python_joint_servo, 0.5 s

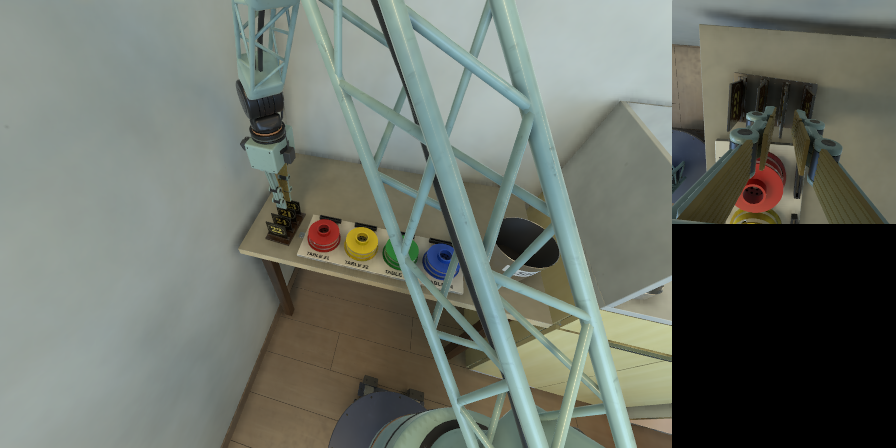R joints -45 42 101 0 37 -41, 590 556 126, 0 0 -100, 100 -7 0, 23. Torso joints 155. Base. Camera 53 230 758, 60 16 -79, 26 -97 0
arm.servo_j([-0.781, 0.739, 1.759, 0.001, 0.645, -0.724])
arm.gripper.move(0.023)
torso.move(0.155)
base.move(0.000, 0.000, 0.000)

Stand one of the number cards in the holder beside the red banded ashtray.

arm.servo_j([-0.781, 0.786, 1.771, 0.001, 0.585, -0.724])
